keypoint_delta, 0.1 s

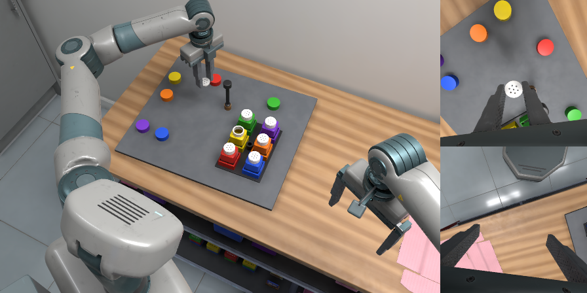R 274 860 372, 0 100 0, -59 0 81, 128. L -74 1013 935, 0 100 1, 74 -1 67, 32. Base. Camera 1958, -2 83 56, 100 2 0

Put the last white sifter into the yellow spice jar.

R500500500500500500500500500 L542498430496501493503500499 B500500500
